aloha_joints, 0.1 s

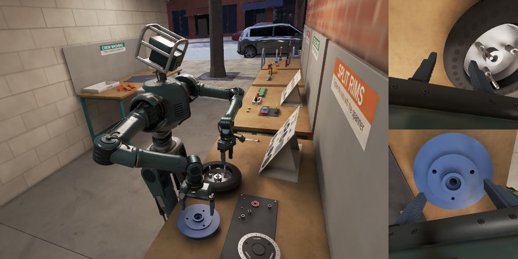R joints 98 85 -119 116 -98 70 -62, 342 -403 85, 0 1 -100, -100 -7 0, 109. L joints 80 16 -101 105 -104 77 -107, 363 -7 79, 1 -5 -100, -32 -95 4, 60. Torso joints 487. Base. Camera 630 -1032 749, -36 83 -41, 93 37 -8
[1.393, 0.287, -1.758, 1.841, -1.811, 1.344, -1.869, 0.55, 1.702, 1.491, -2.083, 2.019, -1.719, 1.220, -1.087, 0.99, 0.487, 0.000, 0.000, 0.000]

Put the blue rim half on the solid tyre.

[1.484, 0.396, -1.729, 2.033, -1.813, 1.348, -2.025, 0.91, 1.691, 1.487, -2.088, 2.014, -1.725, 1.206, -1.087, 0.65, 0.487, 0.000, 0.000, 0.000]
